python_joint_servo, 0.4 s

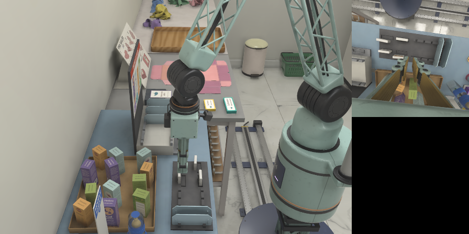R joints -22 23 130 -4 28 26, 541 200 124, 1 -3 -100, 1 100 -3, 15. Torso joints 63. Camera 556 1067 914, 1 -83 -56, -100 -1 0
arm.servo_j([-0.391, 0.395, 2.267, -0.066, 0.481, 0.456])
arm.gripper.move(0.015)
torso.move(0.063)

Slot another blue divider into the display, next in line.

arm.servo_j([-0.556, 0.448, 2.245, 0.001, 0.446, 0.560])
